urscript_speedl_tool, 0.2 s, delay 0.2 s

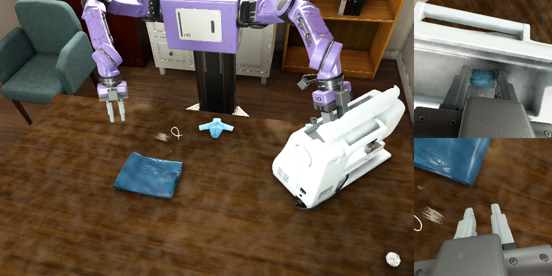R -369 758 808, -4 94 -34, -96 -13 -26, 26. L 327 667 625, 24 88 -40, -86 0 -52, 41. Camera 923, -5 74 67, 100 7 0

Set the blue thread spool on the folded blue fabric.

speedl(in_tool([0.000, 0.000, 0.000, 0.00, 0.00, 0.00]), a=5) # right
rq_move(184) # right
speedl(in_tool([0.011, -0.003, -0.068, 0.00, 0.00, 0.00]), a=5) # left
rq_move(156) # left
